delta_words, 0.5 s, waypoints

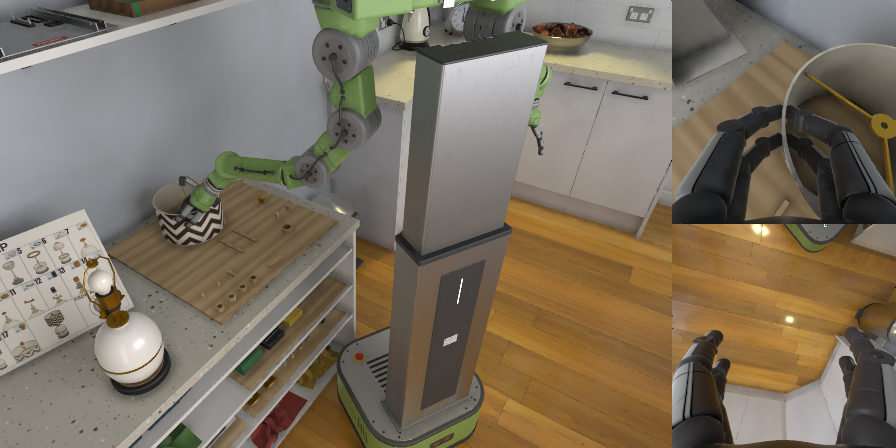R 620 791 1454, 0 100 0, -94 0 34, 126, tips 18 -74 147, 18 74 147, -18 74 147, -18 -74 147. L -504 863 1161, -70 71 -6, -8 0 100, 0, tips 18 6 145, 18 -6 146, -18 -5 146, -18 6 146. Base. Camera 1734, -2 61 79, 100 3 0

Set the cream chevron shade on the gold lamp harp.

R tipaway 0i500500500m500500500r500500500 L left 2 up 1 near 1t500481489i500530480m500531480r500469480 B500500500
